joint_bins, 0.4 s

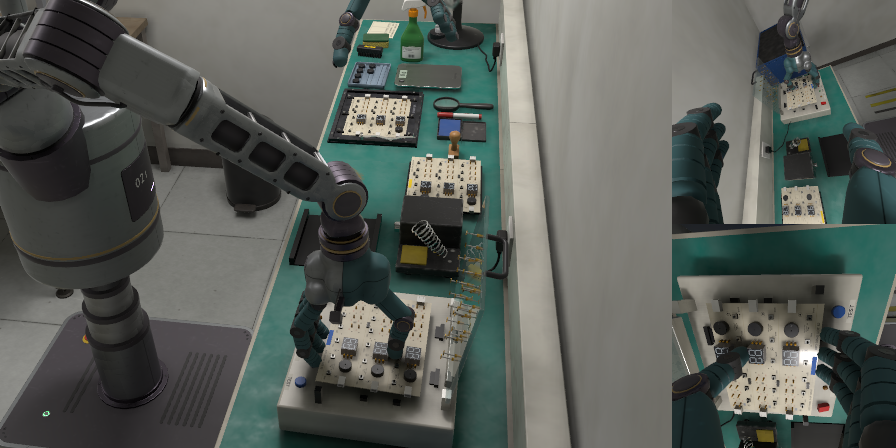R joints 36 53 27 93 118 -44 30, 719 -376 919, 6 0 -100, -100 3 -6, 117, tips 0 -74 232, 37 71 234, 0 71 234, -37 71 234. L joints 7 28 -7 96 46 62 -55, 732 113 1317, 17 -80 -57, -92 7 -38, 202, tips 0 120 232, 37 -117 234, 0 -117 234, -37 -117 234. Torso joints 241. Camera 867 -1347 1945, -14 79 -60, 99 16 -3

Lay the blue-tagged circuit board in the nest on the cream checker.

125 139 131 107 138 111 115 129 128 128 128 128 128 128 128 128 128 128 128 128 128 127 128 129 128 128 128 255 128 128 128 128 128 128 128 128 128 128 128 128 128
